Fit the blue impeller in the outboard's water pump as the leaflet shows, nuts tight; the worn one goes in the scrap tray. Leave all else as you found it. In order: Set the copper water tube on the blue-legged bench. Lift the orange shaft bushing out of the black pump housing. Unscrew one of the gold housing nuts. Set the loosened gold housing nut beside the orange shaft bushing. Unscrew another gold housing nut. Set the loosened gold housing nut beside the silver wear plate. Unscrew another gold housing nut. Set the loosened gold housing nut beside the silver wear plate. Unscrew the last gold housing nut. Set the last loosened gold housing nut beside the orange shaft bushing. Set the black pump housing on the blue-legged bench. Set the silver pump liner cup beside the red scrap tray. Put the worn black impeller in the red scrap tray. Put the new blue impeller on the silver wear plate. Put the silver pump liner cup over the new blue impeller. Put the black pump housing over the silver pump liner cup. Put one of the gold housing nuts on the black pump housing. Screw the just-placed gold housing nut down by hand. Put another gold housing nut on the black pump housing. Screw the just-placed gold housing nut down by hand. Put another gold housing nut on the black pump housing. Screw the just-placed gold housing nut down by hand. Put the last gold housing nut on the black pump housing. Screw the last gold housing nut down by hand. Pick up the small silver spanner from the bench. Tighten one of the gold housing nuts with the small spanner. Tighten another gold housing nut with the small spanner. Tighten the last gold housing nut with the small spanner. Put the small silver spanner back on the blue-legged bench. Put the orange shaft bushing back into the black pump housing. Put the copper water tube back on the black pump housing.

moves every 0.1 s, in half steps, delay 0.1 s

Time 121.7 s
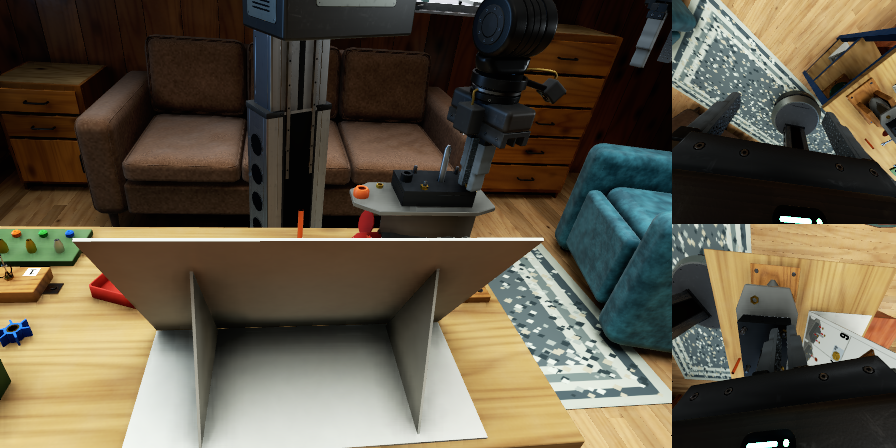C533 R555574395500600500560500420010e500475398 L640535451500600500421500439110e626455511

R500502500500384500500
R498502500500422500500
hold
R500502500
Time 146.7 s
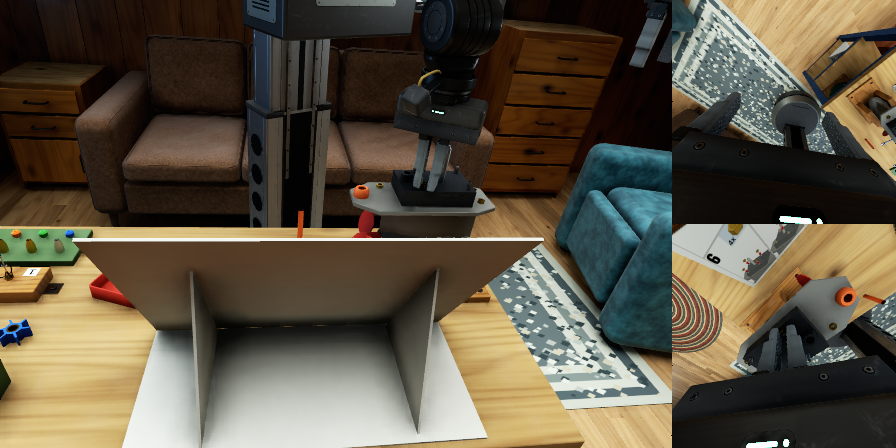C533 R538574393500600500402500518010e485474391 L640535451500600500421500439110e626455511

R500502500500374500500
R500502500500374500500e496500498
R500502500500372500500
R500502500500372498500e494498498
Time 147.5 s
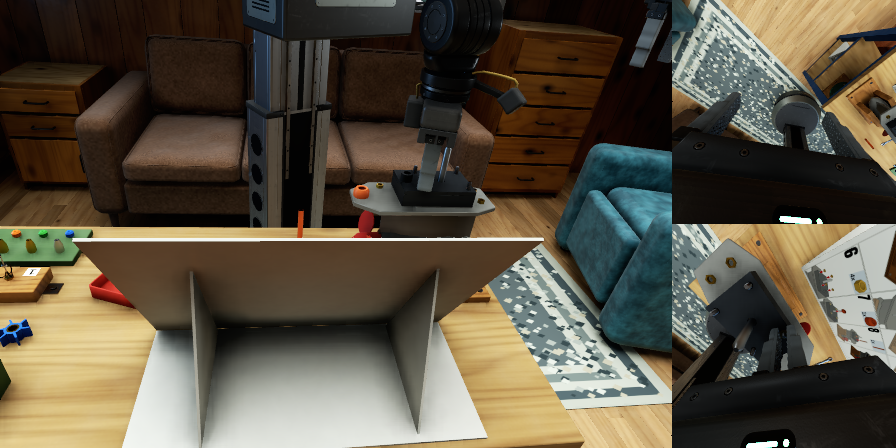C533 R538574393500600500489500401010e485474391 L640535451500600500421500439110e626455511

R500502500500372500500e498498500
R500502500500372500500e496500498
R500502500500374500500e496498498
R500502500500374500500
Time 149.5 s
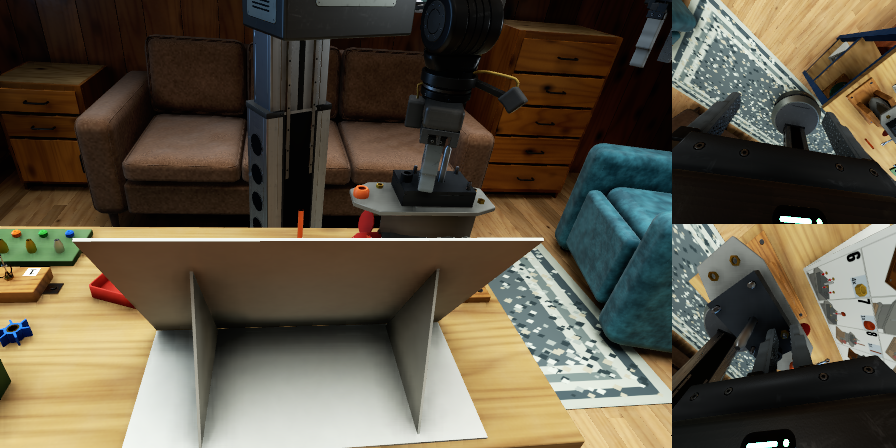C533 R538574393500600500472500404018e482482387 L640535451500600500421500439110e626455511

R500502500500626500500
R500502500500626500500e502496502
R498502500500628500500e500492502
R500502500500626500500
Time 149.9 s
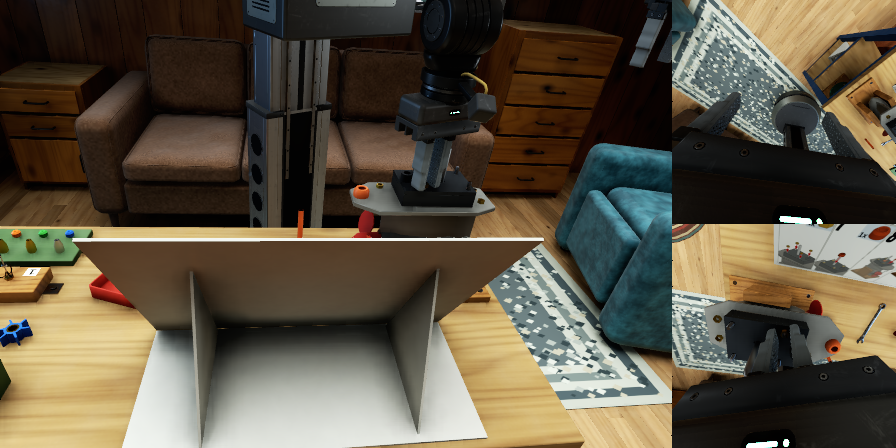C533 R538574393500600500404500470018e482483387 L640535451500600500421500439110e626455511

R500502500500628500500e502494502
R500502500500628500500e502494502
R500502500500628500500e500490502
R498502500500628500500e500492502
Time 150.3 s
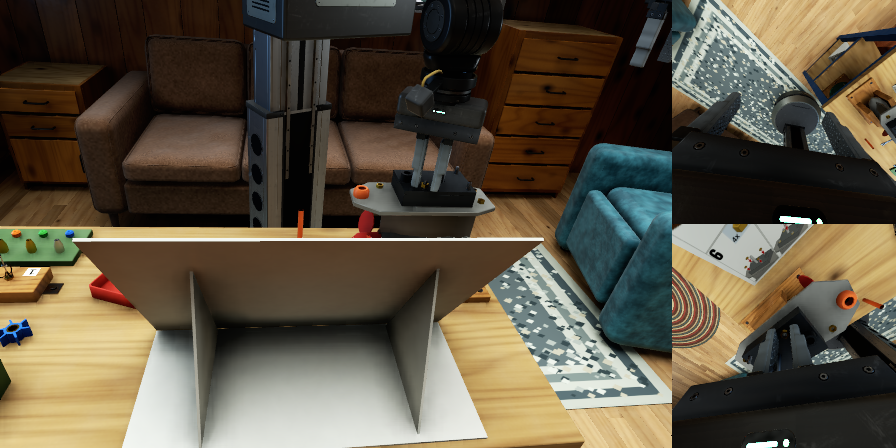C533 R538574393500600500416500554018e482483387 L640535451500600500421500439110e626455511

R500502500500628500500
R500502500500628500500e502494502
R500502500502628500500e502496502
R500500500500626500500e500490502
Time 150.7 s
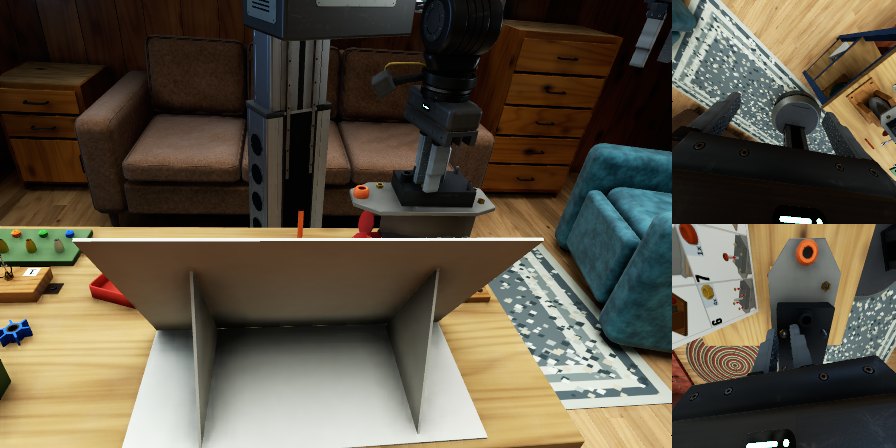C533 R538574393500600500487500599018e482482387 L640535451500600500421500439110e626455511

R500502502500620500483e500492502
R500502502500580500500
hold
hold
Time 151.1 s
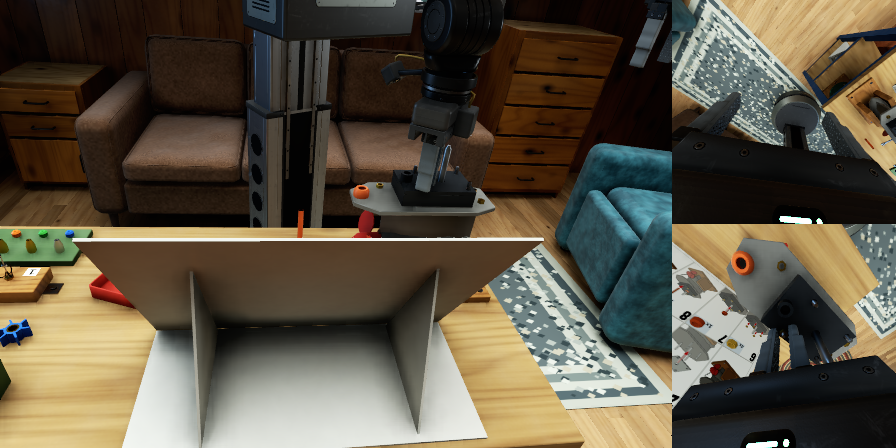C533 R538574393500600500552500586010e482482387 L640535451500600500421500439110e626455511

R500502500500492500500
R500502500500454500500
R500502500500410500500e502476506
R500502500500384500500
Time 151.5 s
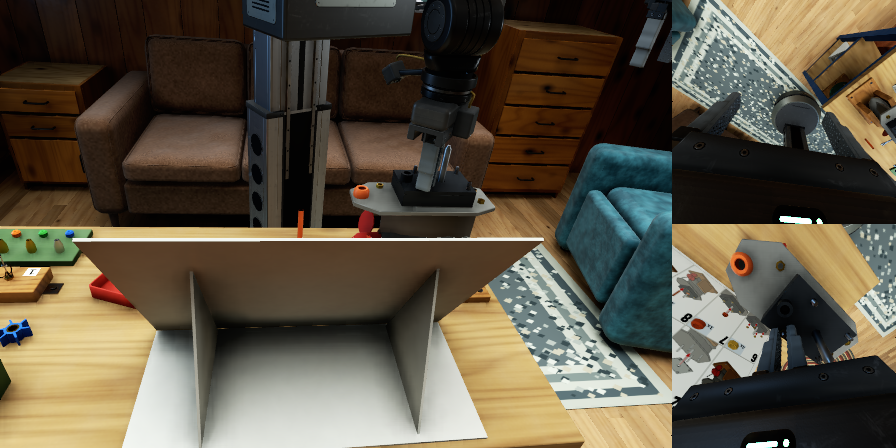C533 R538574393500600500535500594010e482481388 L640535451500600500421500439110e626455511

R500502500500378500500
R500502500500376500500e507472510
R500502500500378500500
R500502500500378500500
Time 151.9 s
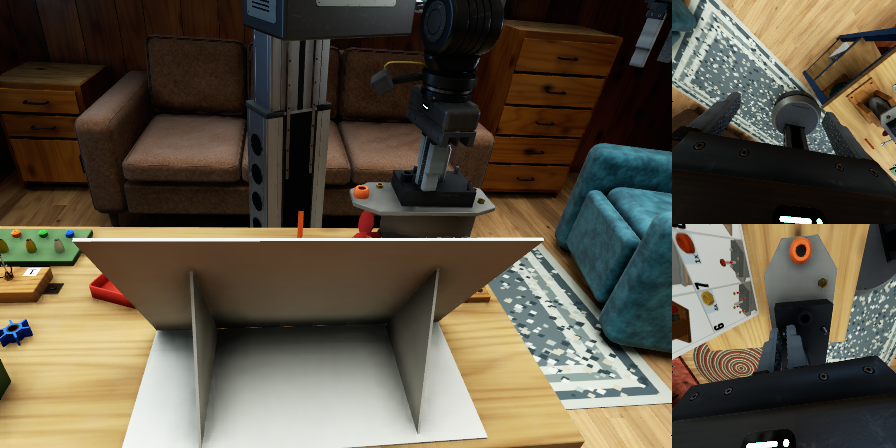C533 R538574393500600500453500588010e484477389 L640535451500600500421500439110e626455511

R500502500500378500500e507470512
R500502498500376500500e502482506
R500502498500378500500
R500502498500378498500e494498498
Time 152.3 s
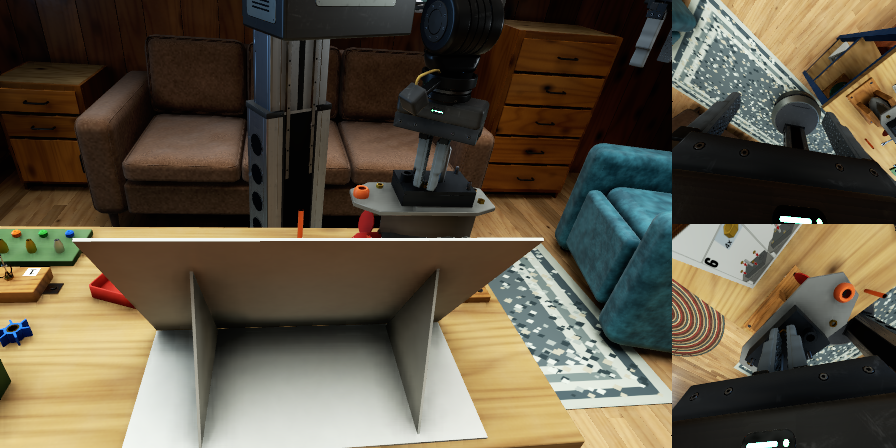C533 R538574393500600500406500534010e485474391 L640535451500600500421500439110e626455511

R500502498500378498500
R500502498500378498500e496496500
R500502498498378500500e498496500
R502502498498378500500
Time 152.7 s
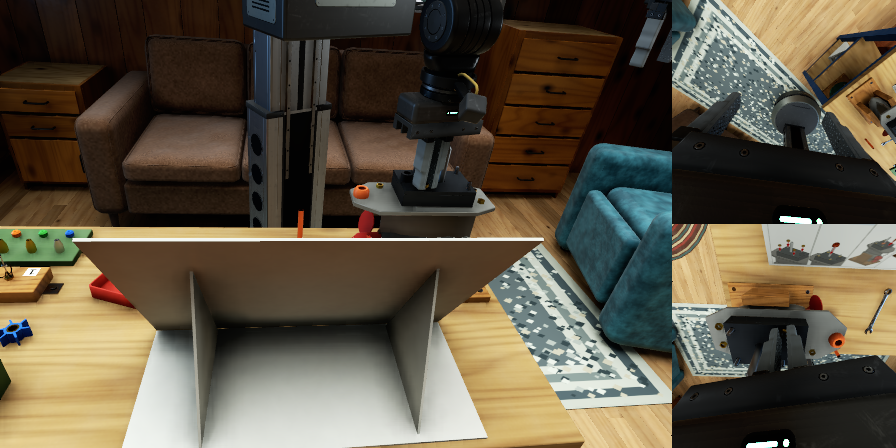C533 R538574393500600500417500444010e485474390 L640535451500600500421500439110e626455511

R502502500500376500500e498496500
R502502500500378500500
R502502500500378498500e494498498
R502502500500376498500
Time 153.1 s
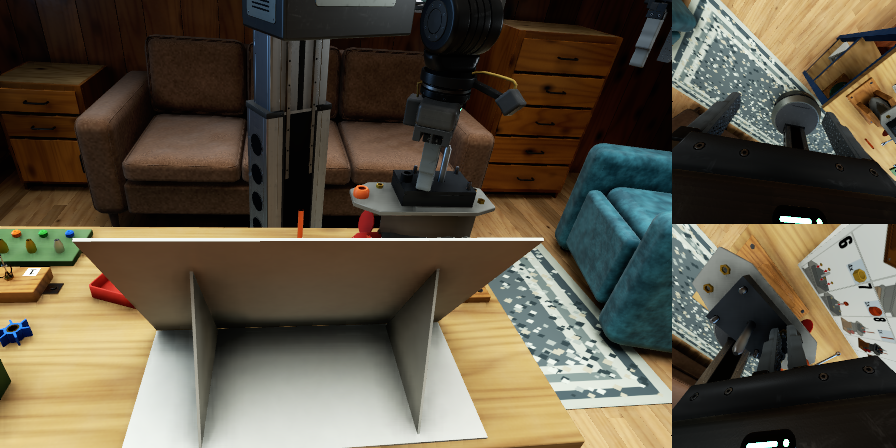C533 R538574393499600500476500403010e485474391 L640535451500600500421500439110e626455511

R502502500502378500500e496498498
R502502500502378500500
R502502500500378500500e496494500
R502502500500378500500e494498498
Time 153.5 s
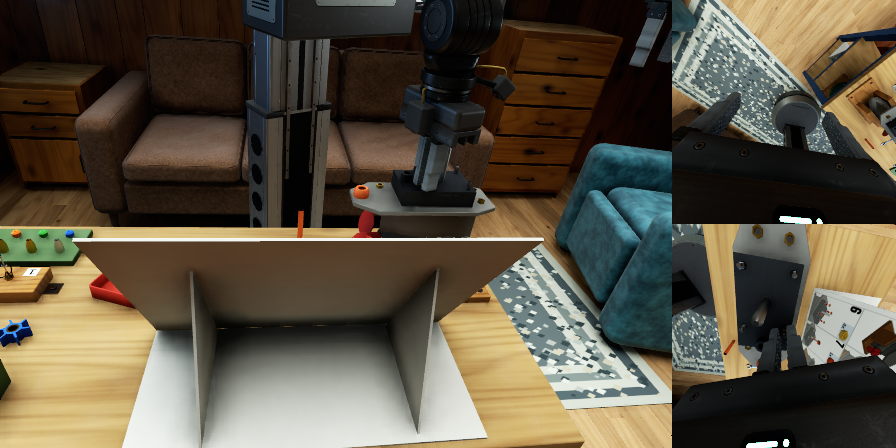C533 R538574393500600500566500425010e485473391 L640535451500600500421500439110e626455511

R500502502500386500500
R500502502500424500500
R500502502500466500500
hold
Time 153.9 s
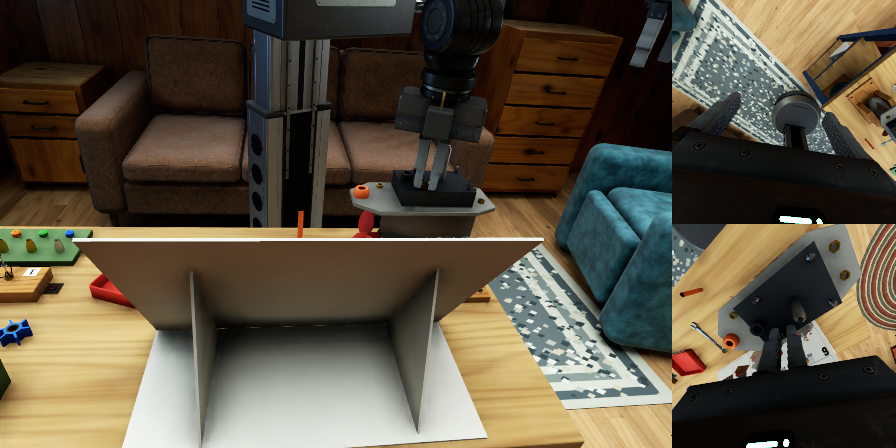C533 R538574393500600500597500477010e485473391 L640535451500600500421500439110e626455511

hold
hold
R498474500500508500500
R494452498500520500500
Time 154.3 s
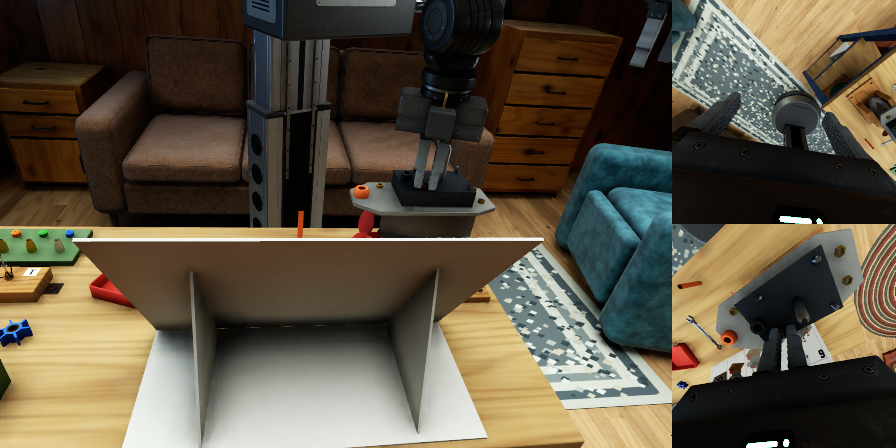C533 R538573393500600500598500479010e485472391 L640535451500600500421500439110e626455511

R482452497500554500500
R466474497500586500500
R459494493500604500500
R459508491500606500500
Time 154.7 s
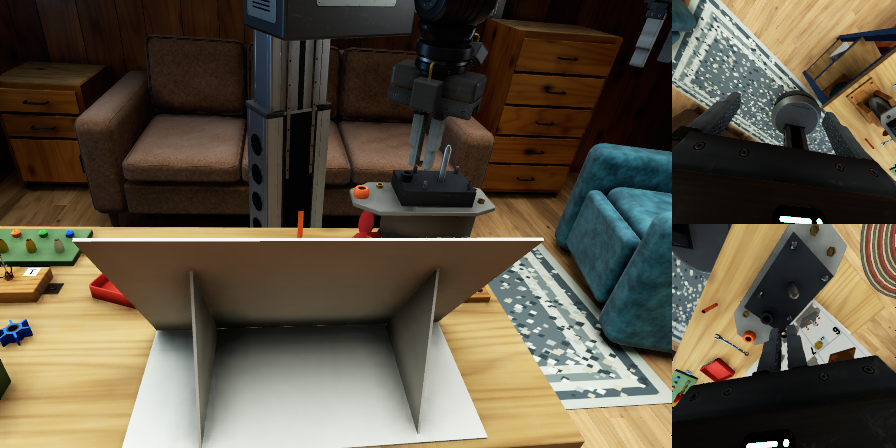C533 R533566393500600500581500441010e479469390 L640535451500600500421500439110e626455511

R461526493500608500500e465522483
R463544495500602500500e469532482
R474562496500574500500e485542485
R486572499500540500500
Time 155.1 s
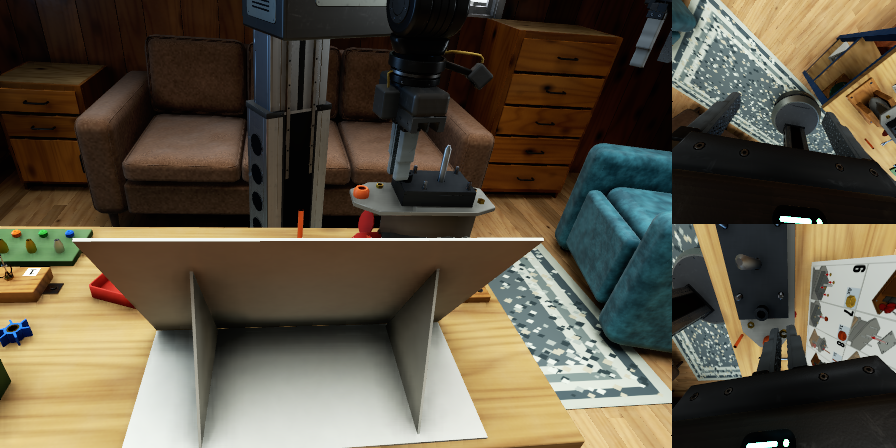C533 R525573391500600500520500402010e471477386 L640535451500600500421500439110e626455511

R494560498500516500500
R498540500500506500510
R500520500500502500508
hold
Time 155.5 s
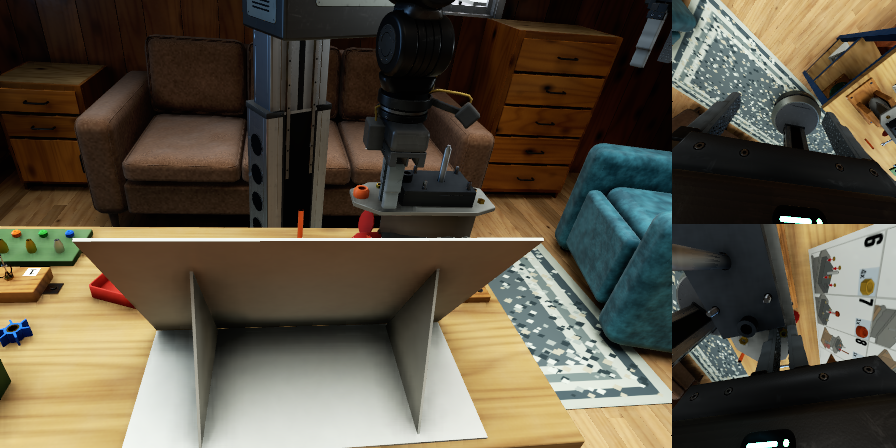C533 R525582391500600500512500401019e472483384 L640535451500600500421500439110e626455511

hold
hold
hold
R502472500
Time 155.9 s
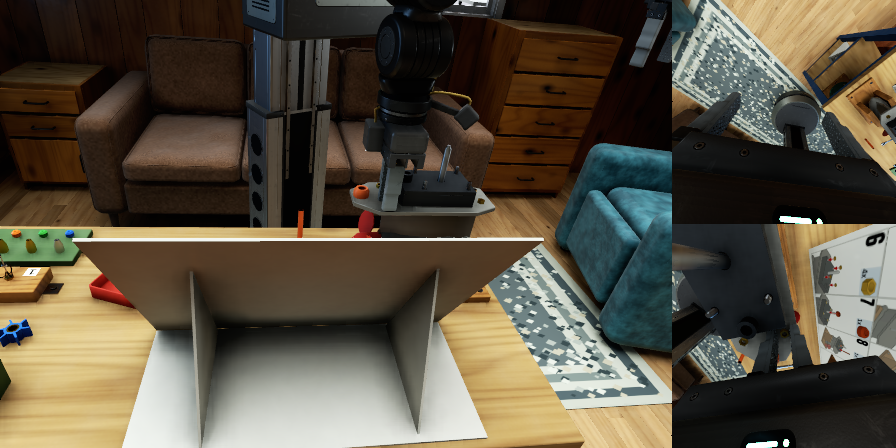C533 R525582391500600500512500401017e472483384 L640535451500600500421500439110e626455511

R506438502500500500540
R519410509500500500540
R534406521500498500540
R557414532500498500540
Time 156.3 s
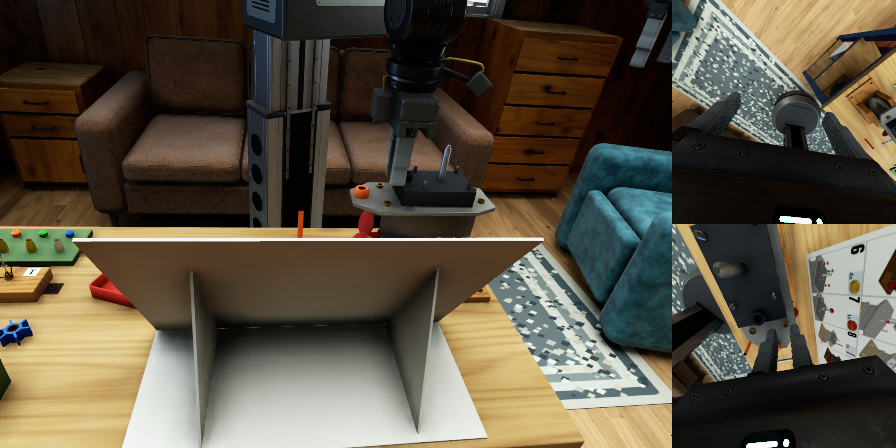C533 R527569392500600500512500401024e471477386 L640535451500600500421500439110e626455511

R571432539500500500540e559448536
R571468537500500500540e565468533
R557498532500500500528
R531510518
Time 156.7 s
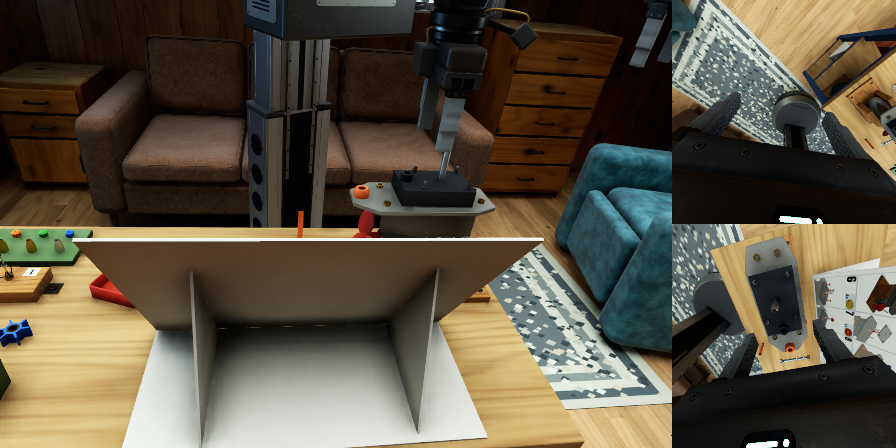C533 R541558399500600500513500401088e484468392 L641535451500600500421500439110e626455511

hold
hold
R498502500
hold
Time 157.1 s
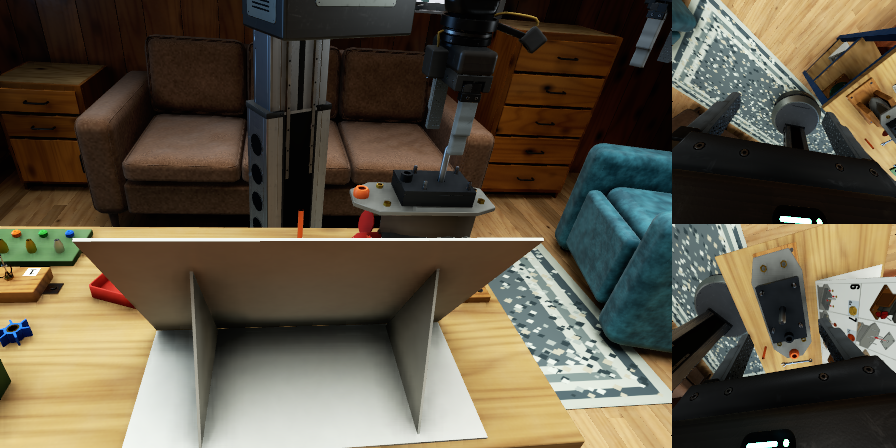C533 R542559400500600500513500401088e485468393 L640535451500600500421500439110e626455511

R502520500
R502550500
R500578500
R500592500
